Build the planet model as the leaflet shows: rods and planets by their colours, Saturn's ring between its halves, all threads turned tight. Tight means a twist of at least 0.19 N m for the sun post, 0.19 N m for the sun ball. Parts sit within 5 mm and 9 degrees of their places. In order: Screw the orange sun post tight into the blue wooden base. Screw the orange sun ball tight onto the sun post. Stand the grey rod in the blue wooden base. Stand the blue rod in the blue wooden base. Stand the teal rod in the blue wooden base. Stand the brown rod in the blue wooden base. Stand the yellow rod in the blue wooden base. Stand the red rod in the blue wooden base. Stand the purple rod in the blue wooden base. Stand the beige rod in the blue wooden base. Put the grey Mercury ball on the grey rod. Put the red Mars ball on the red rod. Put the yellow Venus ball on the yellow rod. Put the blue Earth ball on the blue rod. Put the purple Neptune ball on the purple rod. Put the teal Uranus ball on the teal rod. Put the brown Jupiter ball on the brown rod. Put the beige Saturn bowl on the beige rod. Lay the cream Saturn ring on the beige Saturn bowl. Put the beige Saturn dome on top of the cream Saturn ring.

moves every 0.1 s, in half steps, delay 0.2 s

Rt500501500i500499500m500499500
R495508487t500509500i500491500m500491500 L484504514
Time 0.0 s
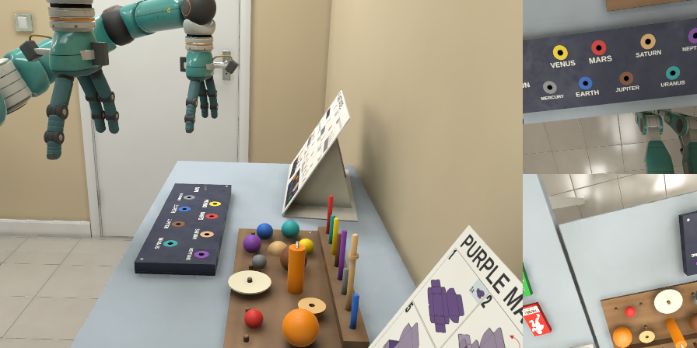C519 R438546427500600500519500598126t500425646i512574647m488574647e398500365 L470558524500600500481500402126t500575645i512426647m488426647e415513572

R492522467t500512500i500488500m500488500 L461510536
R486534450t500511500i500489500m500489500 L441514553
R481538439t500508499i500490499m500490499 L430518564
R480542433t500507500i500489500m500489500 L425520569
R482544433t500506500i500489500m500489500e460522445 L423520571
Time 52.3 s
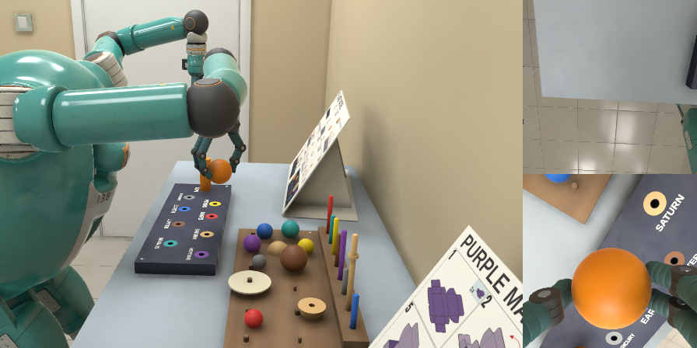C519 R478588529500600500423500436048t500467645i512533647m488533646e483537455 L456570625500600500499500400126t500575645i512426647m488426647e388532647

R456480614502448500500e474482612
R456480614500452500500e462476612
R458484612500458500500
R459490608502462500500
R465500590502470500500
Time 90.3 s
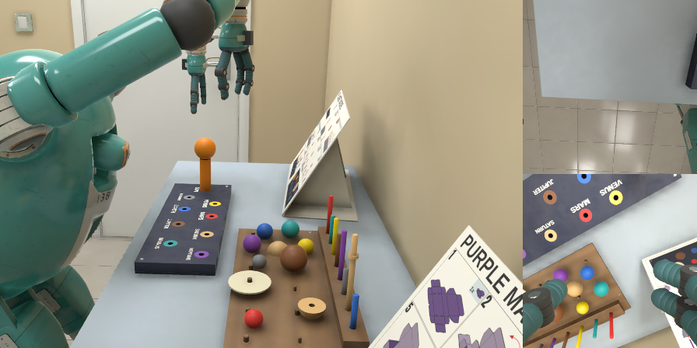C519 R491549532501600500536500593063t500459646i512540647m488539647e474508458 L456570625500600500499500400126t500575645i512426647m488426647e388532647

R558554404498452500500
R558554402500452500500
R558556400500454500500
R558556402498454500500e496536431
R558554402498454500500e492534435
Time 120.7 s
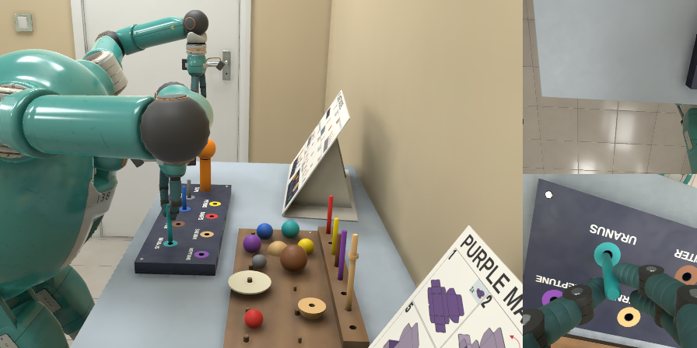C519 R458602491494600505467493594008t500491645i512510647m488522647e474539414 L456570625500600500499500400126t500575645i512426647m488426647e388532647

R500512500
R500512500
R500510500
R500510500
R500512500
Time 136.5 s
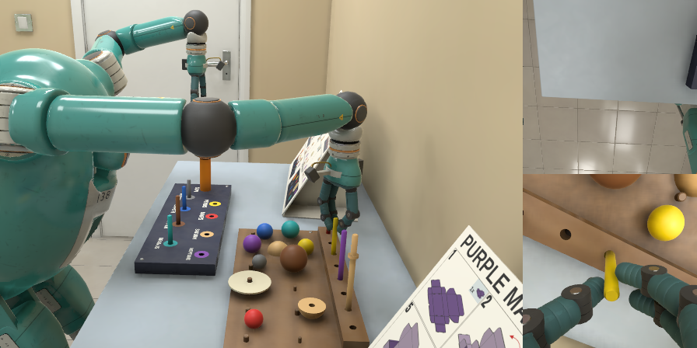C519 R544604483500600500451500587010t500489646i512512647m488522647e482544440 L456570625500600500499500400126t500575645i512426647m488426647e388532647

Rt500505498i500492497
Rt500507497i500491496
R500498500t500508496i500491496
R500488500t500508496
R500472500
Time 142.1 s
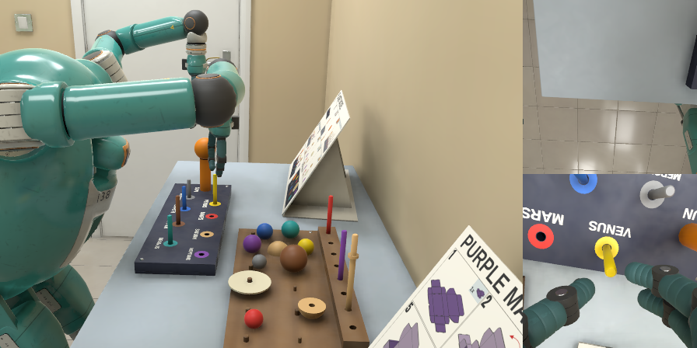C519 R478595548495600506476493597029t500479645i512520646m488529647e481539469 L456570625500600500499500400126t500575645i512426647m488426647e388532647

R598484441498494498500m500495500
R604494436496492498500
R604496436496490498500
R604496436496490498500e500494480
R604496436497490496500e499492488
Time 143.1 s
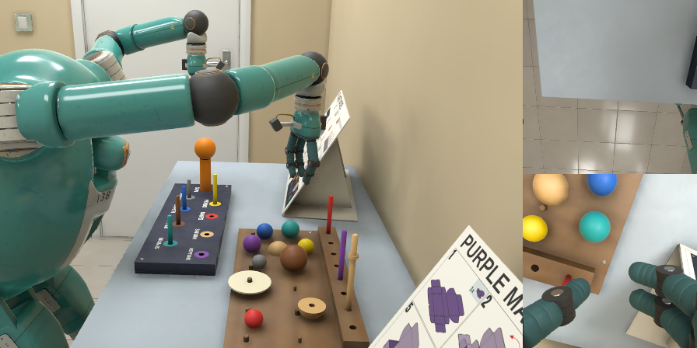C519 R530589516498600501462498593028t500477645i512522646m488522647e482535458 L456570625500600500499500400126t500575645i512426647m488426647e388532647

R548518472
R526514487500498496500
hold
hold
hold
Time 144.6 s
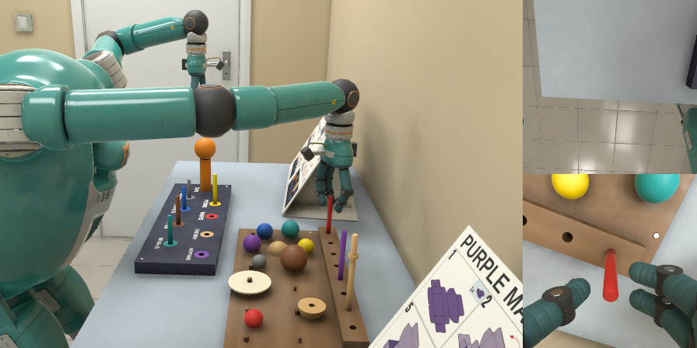C519 R545601508500600499459501591028t500477645i512522646m488522647e481543468 L456570625500600500499500400126t500575645i512426647m488426647e388532647

Rt500505502
Rt500507500i500495500
Rt500509499i500494500
Rt500509498i500494499
Ri500494499
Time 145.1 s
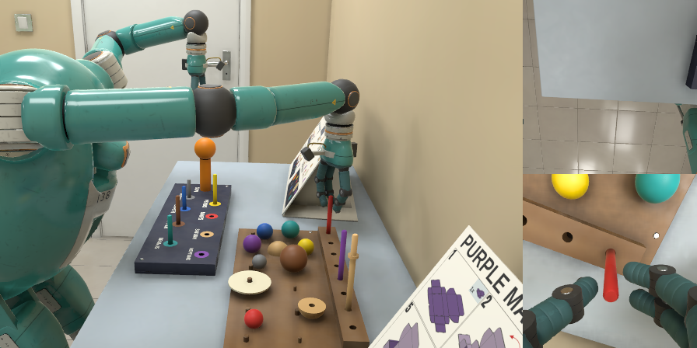C519 R545601508500600499459501591019t500484647i512517647m488522647e481543468 L456570625500600500499500400126t500575645i512426647m488426647e388532647

Ri500493498
Ri500493499
hold
Rt500503500i500493499
Rt500504499i500492497
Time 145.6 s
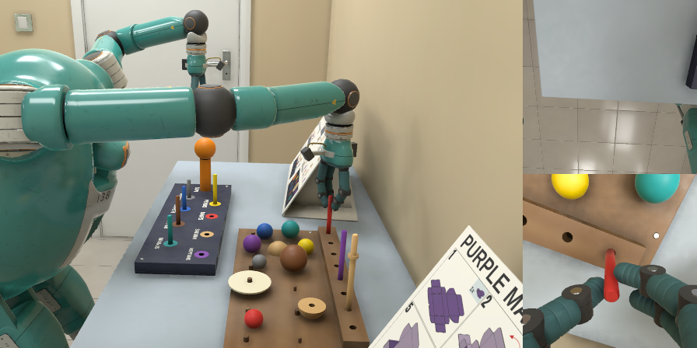C519 R545601508500600499459501591009t500490646i512511647m488522647e481543468 L456570625500600500499500400126t500575645i512426647m488426647e388532647

Rt500505498i500491496
R500498500t500507497i500491496
R500488500t500507496i500491496
R500474500
R500456500
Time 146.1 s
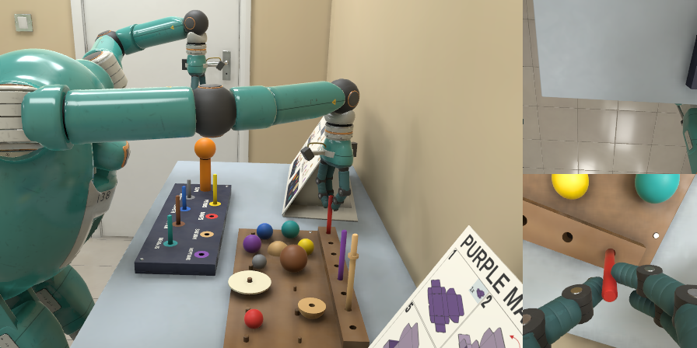C519 R545601508500600499459501591009t500490646i512509647m488522647e481543468 L456570625500600500499500400126t500575645i512426647m488426647e388532647

R496446502
R477452507
R454466515500502500500e507474438
R431478520500504500500
R412486526500506500500
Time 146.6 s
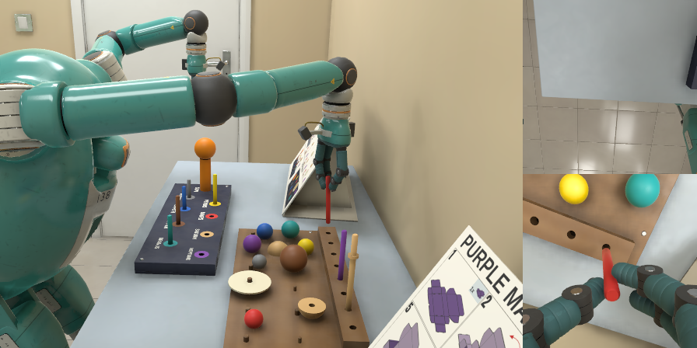C519 R540589510500600499460501592008t500490645i512509647m488522647e482536462 L456570625500600500499500400126t500575645i512426647m488426647e388532647

R399492532500508500500
R393496533500508500500
R389498535502508502500e497490471
R389498535502508502500
R389498537500510502500
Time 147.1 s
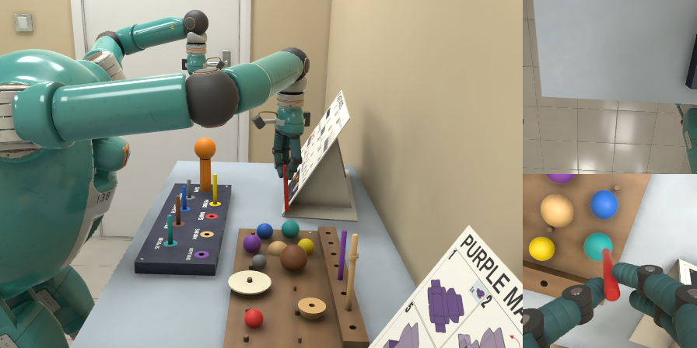C519 R516587516501600500465501594008t500490645i512509647m488522647e482534450 L456570625500600500499500400126t500575645i512426647m488426647e388532647

R389502537500510502500
R391506535500508500500
R399516532500506500500e500496520
R418524526502506502500
R445532518
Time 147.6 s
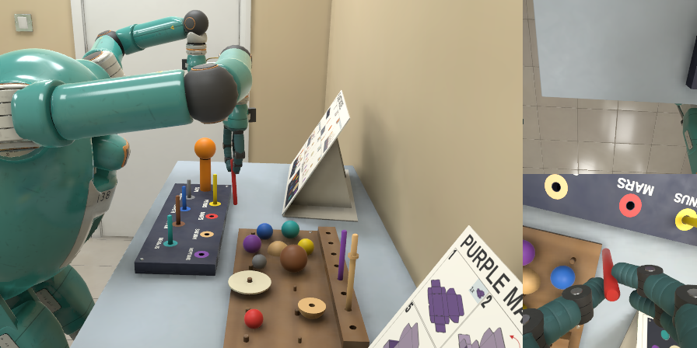C519 R484588526501600500473501596008t500490645i512509647m488522647e482532451 L456570625500600500499500400126t500575645i512426647m488426647e388532647

R473532509500502502500
R490518503
hold
hold
R502500500
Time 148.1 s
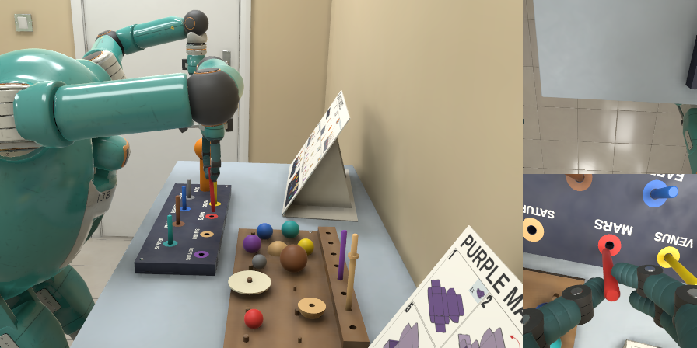C519 R476594529500600500475500597008t500490645i512509647m488522647e482535454 L456570625500600500499500400126t500575645i512426647m488426647e388532647

R502502500502500502500
R502506498505500507500
R502510496507500507500
R502510498507500507500
R500510500505500505500
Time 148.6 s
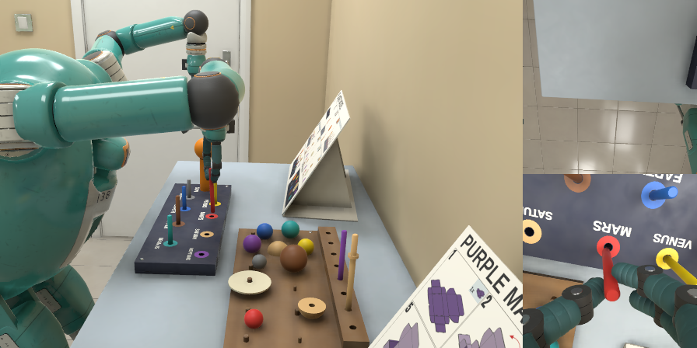C519 R476595528497600502476497597008t500491645i512509647m488522647e482536453 L456570625500600500499500400126t500575645i512426647m488426647e388532647

R500510500
R500512500
R500512500
R500512500
R500510500
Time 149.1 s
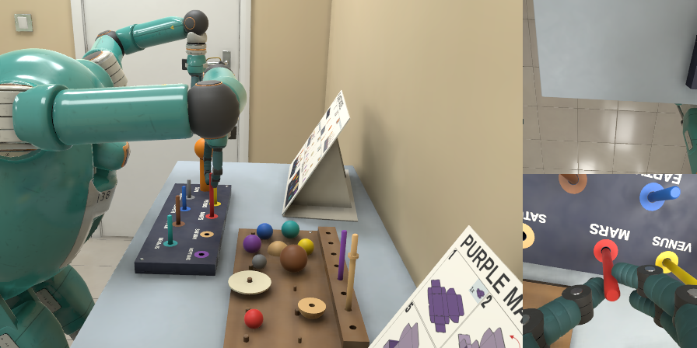C519 R476598528494600505476493597008t500490645i512509647m488522647e483539450 L456570625500600500499500400126t500575645i512426647m488426647e388532647

R502510500
R502512500
R500512500
R500510500
R500508500
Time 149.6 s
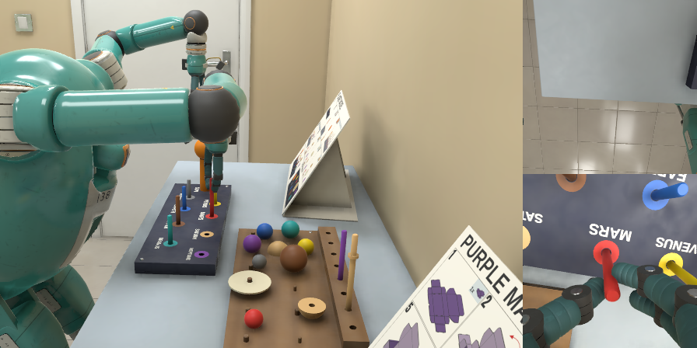C519 R476601528494600505476493597008t500490645i512509647m488522647e483541450 L456570625500600500499500400126t500575645i512426647m488426647e388532647

hold
hold
hold
Rt500500501i500498499
Rt500500501i500499500
Rt500499500i500501500m500502500
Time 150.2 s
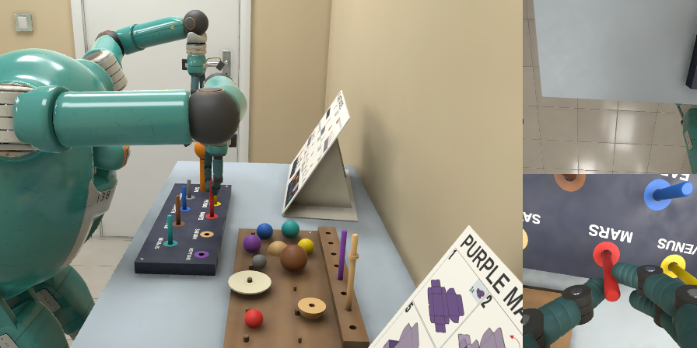C519 R476602528494600505476493597008t500490645i512509647m488522647e483542450 L456570625500600500499500400126t500575645i512426647m488426647e388532647

R500498500t500498499i500502500m500503500
R500488500t500497499i500504500m500505500
R500474500t500490499i500510499m500507500
R500456500t500489500i500511499m500505500
R502446496i500508500m500501500
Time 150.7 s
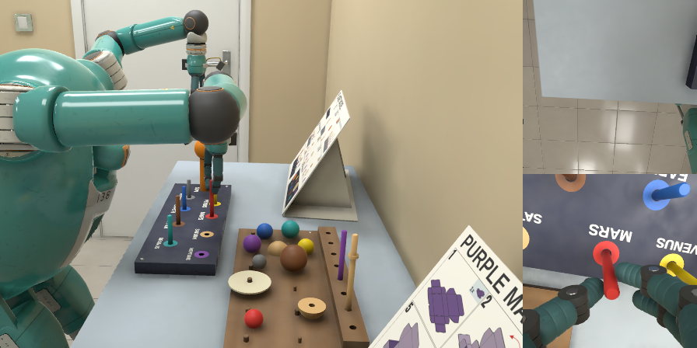C519 R476600528494600505476493597015t500487645i512513647m488525647e483541450 L456570625500600500499500400126t500575645i512426647m488426647e388532647

R523450473i500504500m500497500
R549462447498498500500m500494500e494474449
R572476424498496500500m500494500
R583486411498494498500
R588494406498492498500
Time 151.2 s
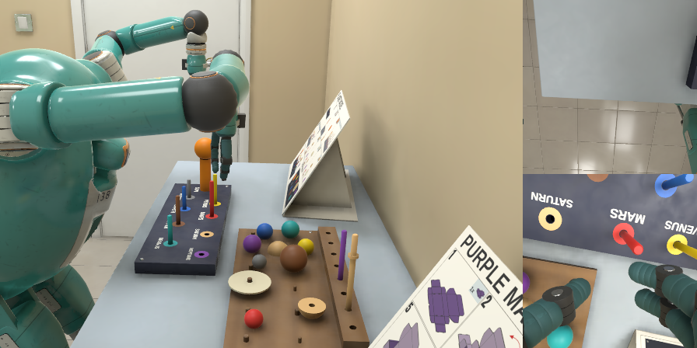C519 R484588521495600505475494597030t500477645i512522647m488525647e482535445 L456570625500600500499500400126t500575645i512426647m488426647e388532647

R588496406498492498500
R588498406496492498500
R588496404497492496500
R588496406497492496500e486494462
R588496406496492498500e489492473
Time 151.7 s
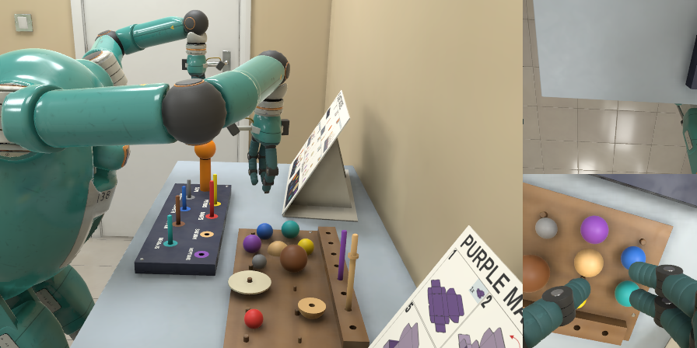C519 R510587493497600503467496594028t500477645i512522647m488522647e478536425 L456570625500600500499500400126t500575645i512426647m488426647e388532647

R588496406498492498500
R588496408498492496500
R585498410498494496500
R579504417498496498500
R560514435498496498500
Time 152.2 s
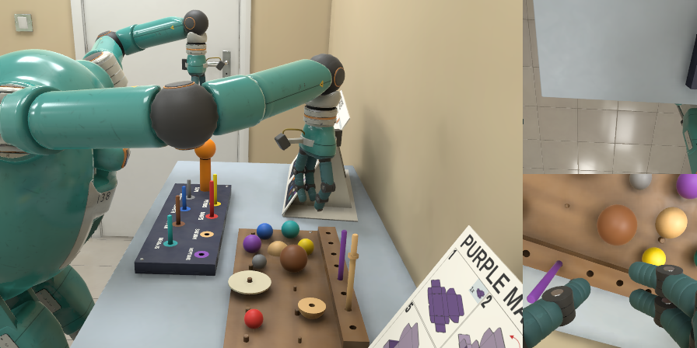C519 R532586471499600501462498592028t500477645i512522647m488522647e476535420 L456570625500600500499500400126t500575645i512426647m488426647e388532647

R542520457
R521516478
R507506495
hold
hold
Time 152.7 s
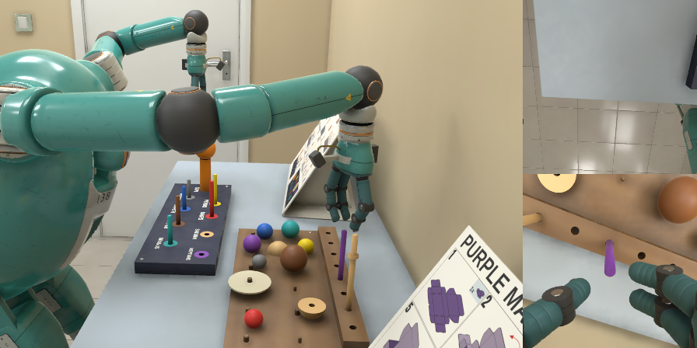C519 R544589458500600500460499591028t500477645i512522647m488522647e478537423 L456570625500600500499500400126t500575645i512426647m488426647e388532647

R500500500498500500500
R500504500
R502520502
R502538502
R502546500e497516496
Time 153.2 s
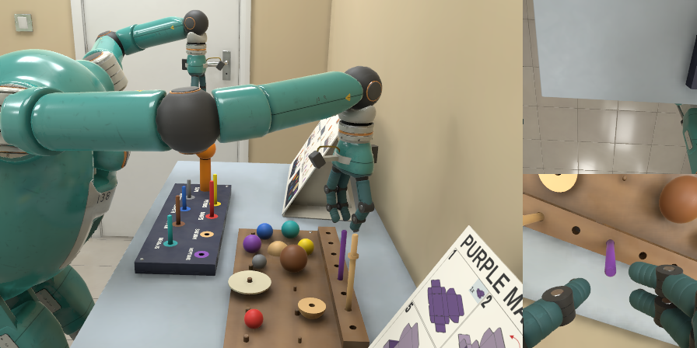C519 R544590458500600500460500591028t500477645i512522647m488522647e478537423 L456570625500600500499500400126t500575645i512426647m488426647e388532647

R500542500
R500526500
R500510500500498500500
R500500500
hold
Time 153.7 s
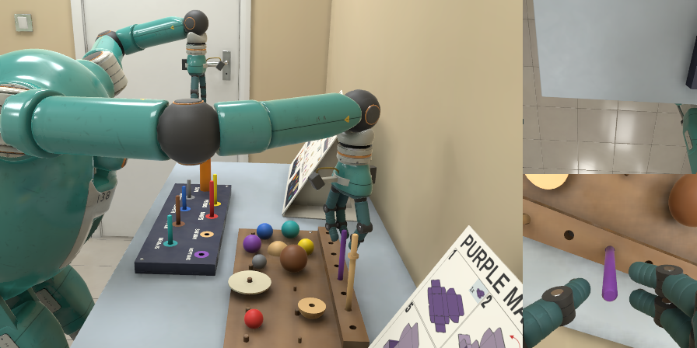C519 R544599458500600500459500591028t500477645i512522647m488522647e478541423 L456570625500600500499500400126t500575645i512426647m488426647e388532647

Rt500506501i500495501
Rt500504502i500496501
Rt500505502i500496501
Rt500507500i500494500
Rt500509499i500494499
Rt500509498i500493499
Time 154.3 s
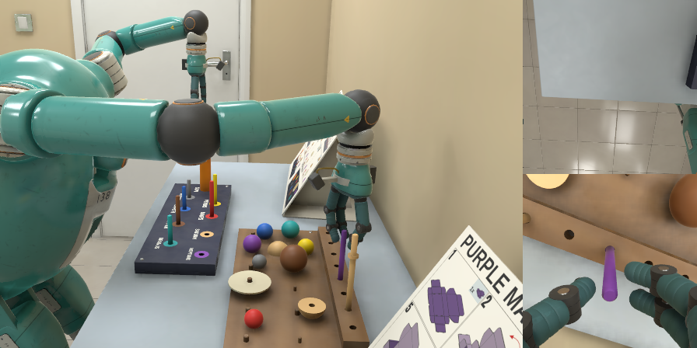C519 R544599458500600500459500591022t500481647i512518648m488522647e478541423 L456570625500600500499500400126t500575645i512426647m488426647e388532647

Ri500493499
Ri500493499
Ri500493498
Rt500503499i500491497
Rt500504499i500491496
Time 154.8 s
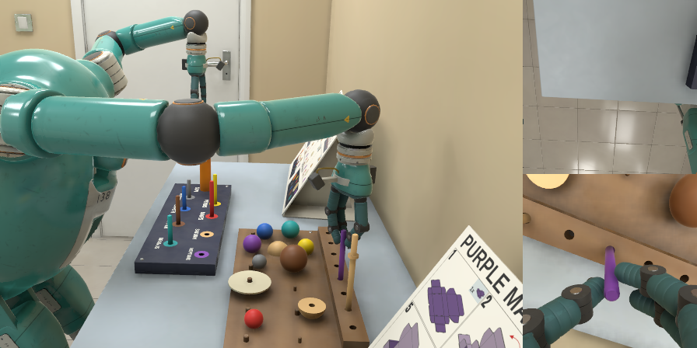C519 R544599458500600500459500591010t500490646i512511647m488522647e478541423 L456570625500600500499500400126t500575645i512426647m488426647e388532647

Rt500505498i500491496
Rt500507497i500491496
R500498500t500508497i500491496
R500488500
R500472500
